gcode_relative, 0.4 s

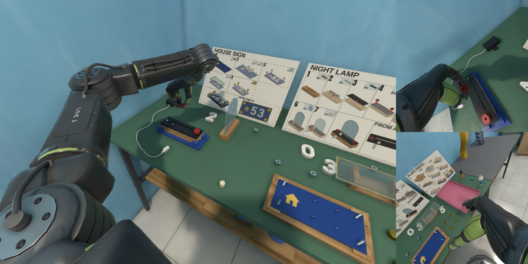R 323 -363 1107, 56 52 -65, 47 -84 -27, 96, tips 15 -12 123, 21 106 124, 4 106 125, -13 107 122, -28 104 102. L 501 469 939, -1 -1 -100, 10 -99 1, 16, tips 15 -30 125, 24 -62 126, 6 -61 125, -10 -42 56, -22 -42 51. Base. Head 39 41. Camera 86 53 1306, 59 47 -66, 63 -78 0

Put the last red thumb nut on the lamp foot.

T1 G91 G1 X-0.1 Y0.4 Z0.2
T2 G91 G1 X-16.1 Y61.7 Z-4.6 A0.1 B-0.3 C15.6 S1.5
